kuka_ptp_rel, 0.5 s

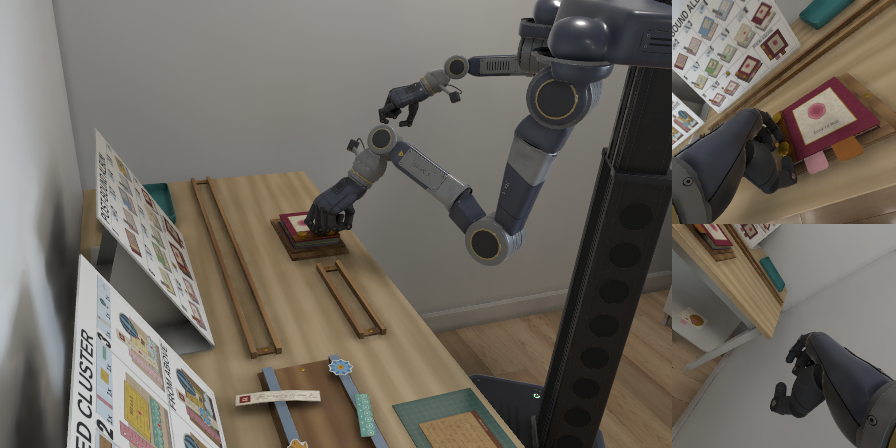R joints 105 75 -101 110 81 -33 -36, 436 -396 141, 33 -17 -93, 83 53 20, 20, tips 16 23 106, 17 72 107, 6 44 74, -10 40 66, -21 39 59. L joints -20 17 -7 93 -31 -91 59, 492 113 33, 1 -1 -100, -80 -60 0, 14, tips 17 -26 107, 17 -68 107, 7 -43 74, -10 -40 64, -22 -40 58. Torso joints 590. Base. Camera 235 1258 639, 19 -88 -44, -97 -23 4

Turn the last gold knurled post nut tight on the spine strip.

R: PTP_REL {A1 0.10, A2 0.04, A3 -0.01, A4 0.18, A5 -0.12, A6 0.01, A7 0.13}
R: GRIP(19.4)
L: PTP_REL {A1 -5.96, A2 11.11, A3 3.94, A4 -15.37, A5 -5.25, A6 -16.94, A7 29.79}
L: GRIP(6.9)
L: SET_thumb({thumb_x 0.4, thumb_y -1.9, thumb_z -0.5})
L: SET_index({index_x 0.5, index_y 7.1, index_z 0.5})
L: SET_middle({middle_x 0.0, middle_y 0.4, middle_z 1.2})
L: SET_ring({ring_x 0.0, ring_y 0.0, ring_z 2.2})
L: SET_little({little_x 0.7, little_y 1.0, little_z 0.6})
